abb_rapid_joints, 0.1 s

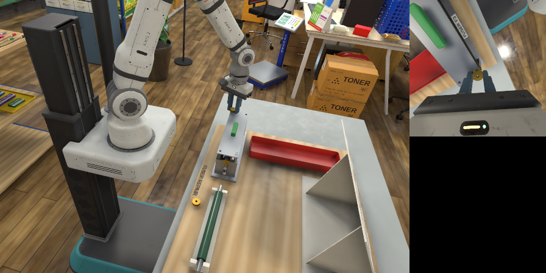R joints -35 15 127 1 38 -30, 385 235 138, 0 1 -100, -90 44 1, 23. Torso joints 484. Base. Camera 439 -695 733, -13 77 -63, 97 23 7
MoveAbsJ [-35.5,15.3,126.8,1.1,37.5,-29.6], vmax, fine, tool0;
g_MoveTo 23.1;
Set_torso [484.1];
Set_base [0.0,0.0,0.0];

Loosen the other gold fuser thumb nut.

MoveAbsJ [-35.6,15.0,127.2,0.0,37.2,-58.4], vmax, fine, tool0;
g_MoveTo 15.1;
